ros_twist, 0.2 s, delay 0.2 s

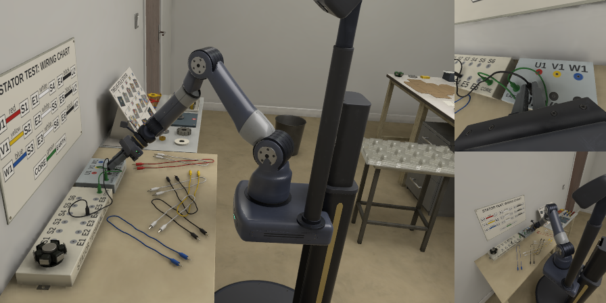R 635 -145 76, 70 36 -61, 45 -89 0, 11. Base. Camera 274 1225 794, -4 -91 -42, -100 2 7

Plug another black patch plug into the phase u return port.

twist: {linear: {x: 0.000, y: 0.000, z: 0.000}, angular: {x: 0.00, y: 0.00, z: 0.00}}
gripper: {position: 0.000}
cmd_vel: {linear: {x: 0.000, y: 0.000}, angular: {z: 0.00}}
